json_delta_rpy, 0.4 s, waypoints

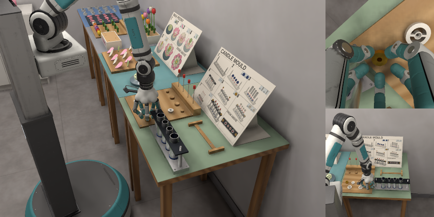R 343 -282 35, 0 0 -100, 97 -23 0, 36, tips 0 -27 146, 24 -8 146, 15 21 146, -15 21 146, -25 -8 147. Camera -177 -1219 799, 45 69 -56, 84 -54 0

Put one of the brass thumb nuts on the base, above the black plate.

{"arm": {"position": {"x": -0.1, "y": 0.5, "z": -7.2}, "rotation": {"roll": -0.1, "pitch": -0.1, "yaw": 0.0}, "thumb": {"thumb_x": 0.0, "thumb_y": 1.0, "thumb_z": 0.0}, "index": {"index_x": -1.0, "index_y": 0.0, "index_z": 0.0}, "middle": {"middle_x": -1.0, "middle_y": -1.0, "middle_z": 0.0}, "ring": {"ring_x": 1.0, "ring_y": -1.0, "ring_z": 0.0}, "little": {"little_x": 2.0, "little_y": 1.0, "little_z": 0.0}}}
